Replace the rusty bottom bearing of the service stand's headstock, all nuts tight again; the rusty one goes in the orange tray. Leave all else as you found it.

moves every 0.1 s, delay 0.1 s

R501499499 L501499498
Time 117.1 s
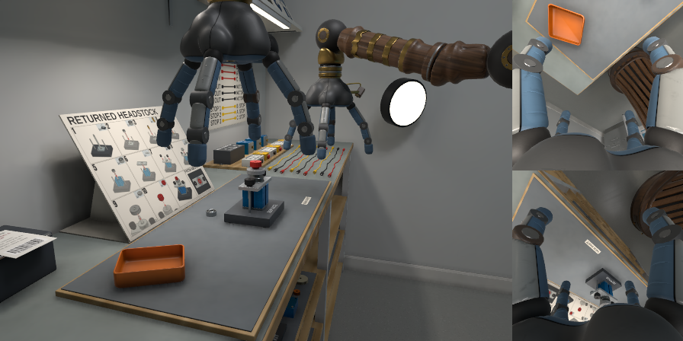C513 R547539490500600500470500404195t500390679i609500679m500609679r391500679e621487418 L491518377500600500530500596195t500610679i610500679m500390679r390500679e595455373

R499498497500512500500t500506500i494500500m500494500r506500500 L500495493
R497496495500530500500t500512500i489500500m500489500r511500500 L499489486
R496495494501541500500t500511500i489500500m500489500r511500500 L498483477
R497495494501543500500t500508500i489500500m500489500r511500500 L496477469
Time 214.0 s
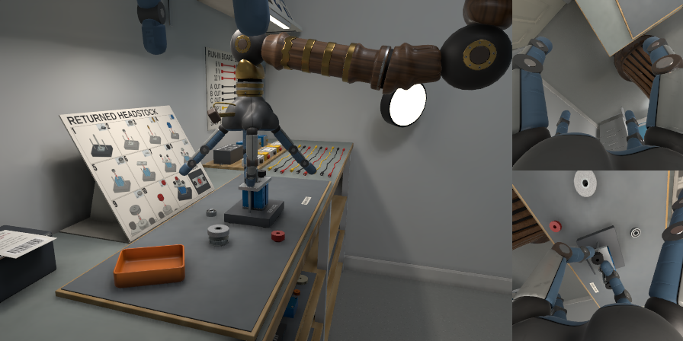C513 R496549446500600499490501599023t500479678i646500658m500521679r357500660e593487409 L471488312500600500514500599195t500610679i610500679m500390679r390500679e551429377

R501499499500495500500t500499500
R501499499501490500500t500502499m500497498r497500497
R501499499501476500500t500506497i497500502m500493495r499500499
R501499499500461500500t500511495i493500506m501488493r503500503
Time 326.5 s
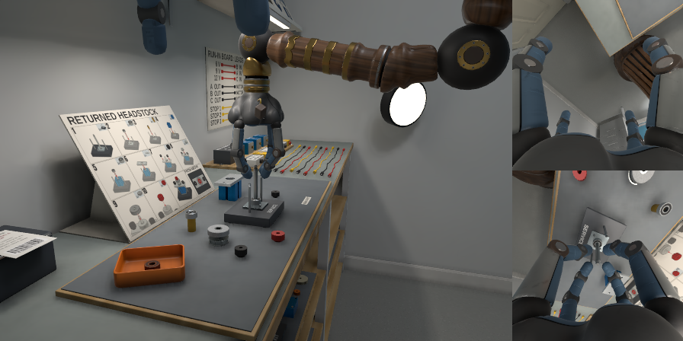C513 R499545457499600500424500565035t500473679i527500679m500527679r473500679e593487411 L471488312500600500514500599195t500610679i610500679m500390679r390500679e551429377

R475480483500510499500
R467502477500512499500
R465519476500512500500
R465527476500513500500
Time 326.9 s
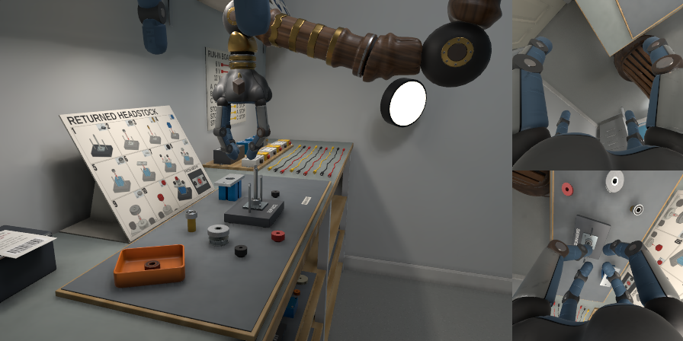C513 R492535452500600500431500573034t500473679i527500679m500527679r473500679e585486412 L471488312500600500514500599195t500610679i610500679m500390679r390500679e551429377

R467528476500513500500
R469527477500512501500
R472525479500512502500
R477521483500512502500
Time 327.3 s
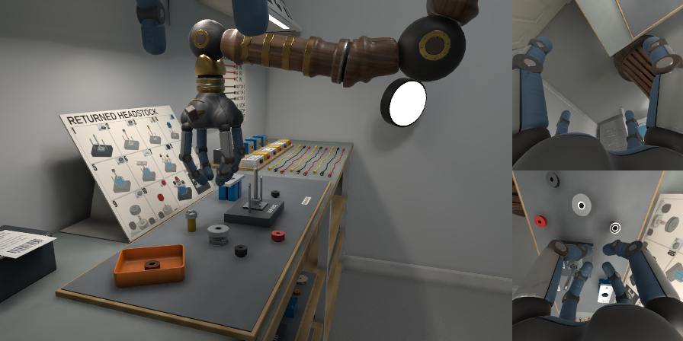C513 R476548442502600500447501585034t500473679i527500679m500527679r473500679e574483412 L471488312500600500514500599195t500610679i610500679m500390679r390500679e551429377

R481516486500512501500
R486511490500512501500
R492507493500511502500
R497503496500507502500
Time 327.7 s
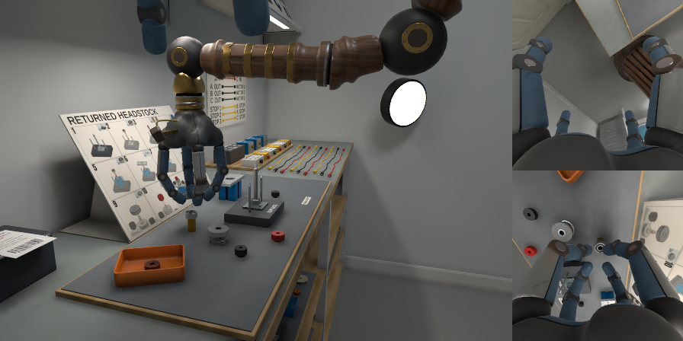C513 R465557435501600500465501594034t500473679i527500679m500527679r473500679e567481411 L471488312500600500514500599195t500610679i610500679m500390679r390500679e552429378

R500500498
hold
R501499499500500500500
hold
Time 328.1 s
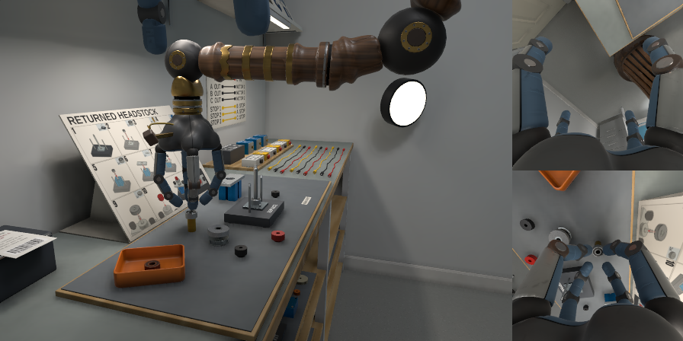C513 R464558434500600500471500596034t500473679i527500679m500527679r473500679e566481411 L471488312500600500514500599195t500610679i610500679m500390679r390500679e552429378

hold
hold
hold
R501507499t500498500i501500500m500502500r498500500
R500516499
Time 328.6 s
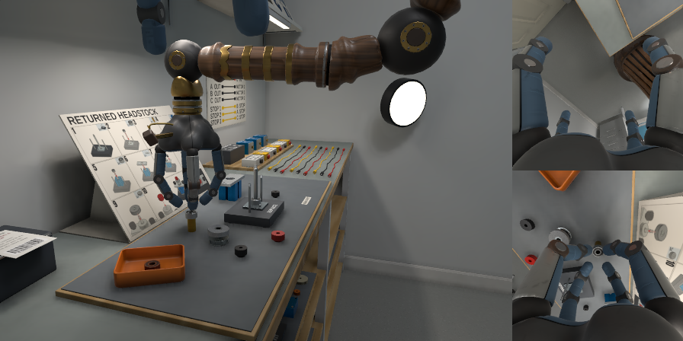C513 R464558434500600500471500596035t500473679i527500679m500527679r473500679e566480411 L471488312500600500514500599195t500610679i610500679m500390679r390500679e552429378

R500520499
R500519499
R501517499
R501513498
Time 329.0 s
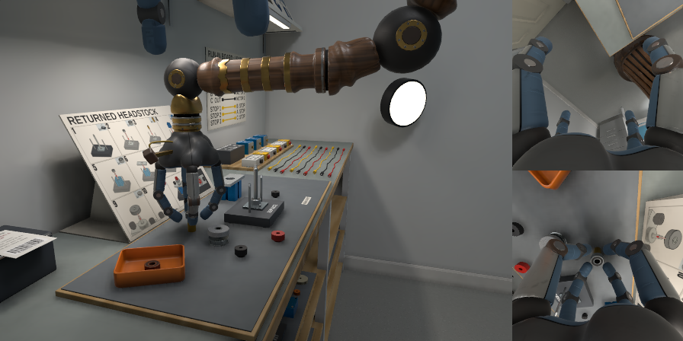C513 R464567434501600499471501596038t500471679i528500679m500529679r471500679e565480411 L471488312500600500514500599195t500610679i610500679m500390679r390500679e552429378

R501509498
R501505499
hold
hold
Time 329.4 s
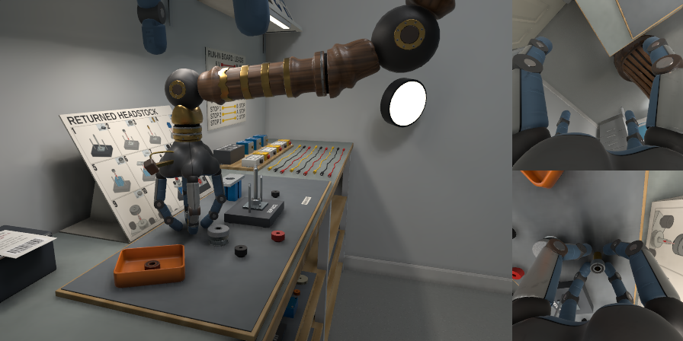C513 R464572434500600500471501596038t500471679i528500679m500529679r471500679e564480411 L471488312500600500514500599195t500610679i610500679m500390679r390500679e552429378

R500499499
hold
Rt500503500i496500500m500497500r503500500
Rt500505500i494500500m500495500r506500500
Rt500505500m500495500
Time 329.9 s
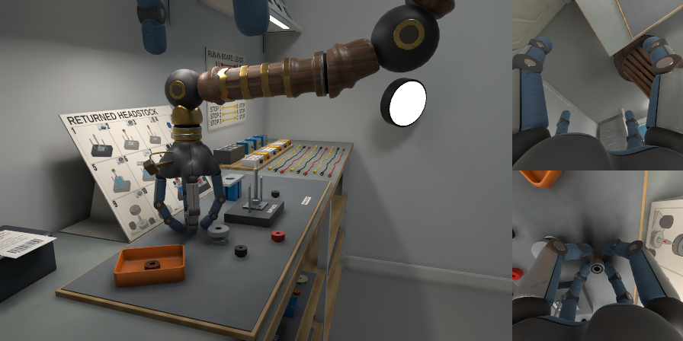C513 R464572434500600500471500596037t500472679i527500679m500528679r472500679e564479411 L471488312500600500514500599195t500610679i610500679m500390679r390500679e552429378

Rt500505500i494500500m500494500r506500500
Rt500505500i494500500m500494500r506500500
Rt500505500i494500500m500494500r506500500
Rt500505500i493500499m500494499r506500499
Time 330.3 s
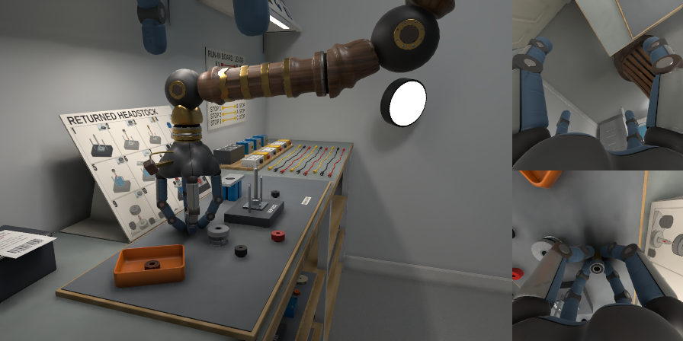C513 R464572434500600500471500596023t500479679i520500680m500522679r479500680e564479411 L471488312500600500514500599195t500610679i610500679m500390679r390500679e552429378

Rt500505500i493500499m500494499r507500499
Rt500505500i498500499m500494500r501500499
Rt500502498i495500497m500497498r505500497
Rt500505496i491500494m500492495r510500494
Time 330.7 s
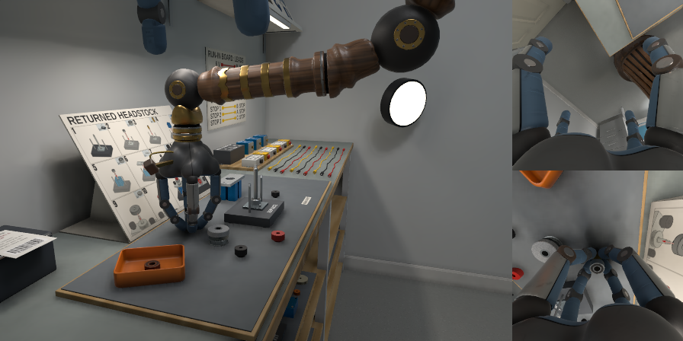C513 R464572434500600500471500596014t500483680i516500680m500517680r482500680e564479411 L471488312500600500514500599195t500610679i610500679m500390679r390500679e552429378

Rt500508494i486500492m500488492r514500492
R501497499t500508496
R501489499
R503479500500499500500
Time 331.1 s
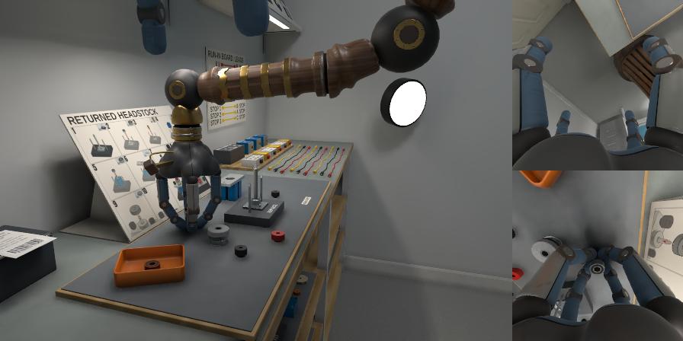C513 R464572434500600500471500596012t500484678i515500679m500516678r483500679e564480411 L471488312500600500514500599195t500610679i610500679m500390679r390500679e552429378

R508470503500498500500
R514464507500497500500
R522464513500497500500
R529467518500497499500
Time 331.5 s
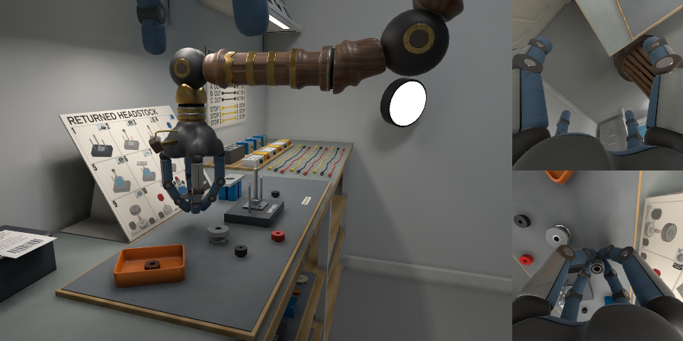C513 R466562435500600500469500595012t500484679i515500679m500516678r483500679e569481411 L471488312500600500514500599195t500610679i610500679m500390679r390500679e552429378

R532468520500496499500
R532468520500496499500
R533470520500497499500
R533472520500497499500
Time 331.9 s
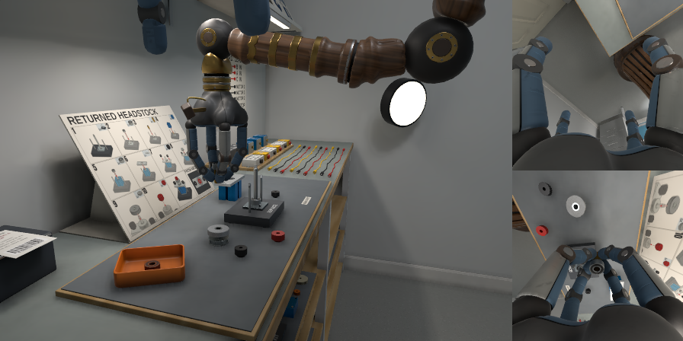C513 R480545444499600499463500593012t500484679i515500679m500516678r483500679e579484411 L471488312500600500514500599195t500610679i610500679m500390679r390500679e551429378

R533476520500497499500
R531483518500497498500
R526492516500497498500
R520501512500497499500
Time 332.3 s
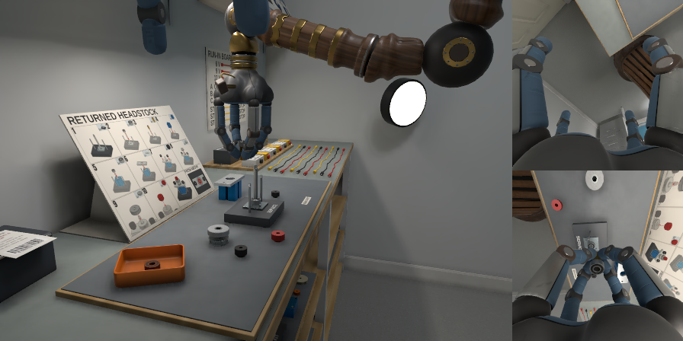C513 R493535453499600499459500591012t500484679i515500679m500516678r483500679e587486411 L471488312500600500514500599195t500610679i610500679m500390679r390500679e551429377

R512506506501497500500
R506508502
R502505500
R501501499500500499500
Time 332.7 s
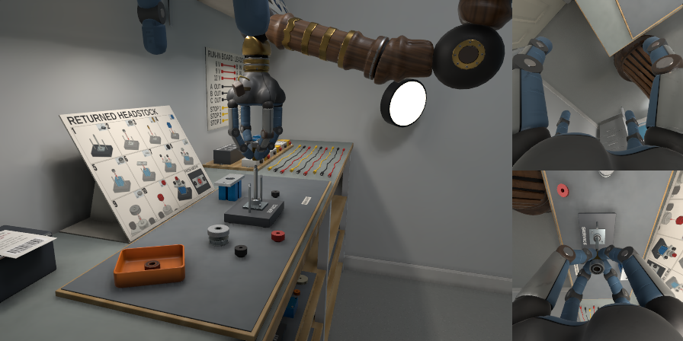C513 R499537457499600500455500589012t500484679i515500679m500516678r483500679e591487411 L471488312500600500514500599195t500610679i610500679m500390679r390500679e551429377

hold
hold
hold
hold
hold
